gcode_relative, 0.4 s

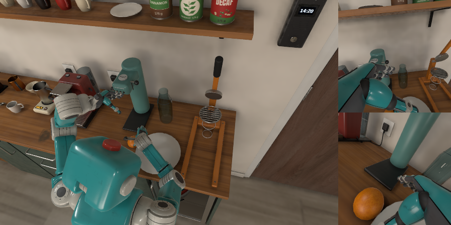R 396 104 929, 3 48 -88, 99 10 9, 63, tips 10 -17 76, 14 79 78, 3 79 78, -8 79 75, -18 77 61. L 315 62 1278, 25 -69 -68, -95 -32 -2, 63, tips 10 8 81, 14 -69 82, 3 -70 83, -8 -70 80, -19 -69 68. Camera -54 -240 1749, 60 22 -77, 27 -96 -6

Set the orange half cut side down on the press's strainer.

T1 G91 G1 X-0.5 Y8.4 Z-0.7 A-0.9 B0.5 C0.7 S63.4
T2 G91 G1 X0.0 Y-0.4 Z0.0
